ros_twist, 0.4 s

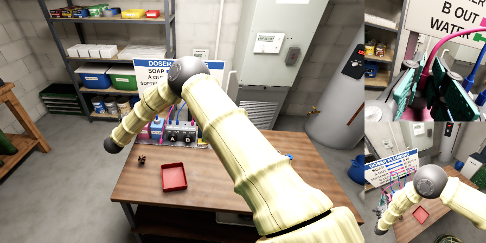R 914 72 163, 87 -49 -3, -49 -87 -1, 15. Camera 130 -15 730, 77 -13 -63, -17 -98 0

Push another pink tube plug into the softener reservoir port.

twist: {linear: {x: 0.001, y: 0.000, z: 0.008}, angular: {x: -0.01, y: -0.03, z: 0.00}}
gripper: {position: 0.000}
